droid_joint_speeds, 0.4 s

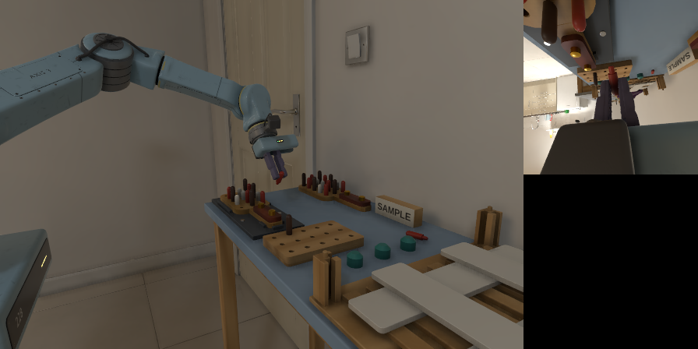R joints -47 65 -56 73 -143 -73 107, 665 117 104, 7 -55 -83, 99 13 0, 10. Torso joints 498. Base. Camera 342 -554 278, 38 90 -23, 92 -40 -4

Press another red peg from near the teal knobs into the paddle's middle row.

[-0.59, 0.40, -0.54, 0.09, 0.03, 0.05, -0.10, 0.99, 0.004, 0.000, 0.000, 0.000]
